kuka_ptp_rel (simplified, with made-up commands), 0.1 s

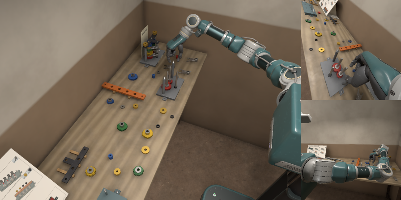R joints 54 59 -33 63 96 -82 -42, 586 -409 172, -10 16 -98, 78 62 2, 18, tips 15 24 124, 15 71 125, 7 44 74, -10 41 66, -22 39 60. Torso joints 753. Base. Camera 321 545 924, 26 -62 -74, -92 -39 0

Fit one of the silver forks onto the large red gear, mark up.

PTP_REL {A1 -3.97, A2 4.36, A3 0.54, A4 4.43, A5 0.40, A6 5.04, A7 6.67}
GRIP(18.5)
SET_base({forward 0.0, left 0.0, turn_left -0.06})
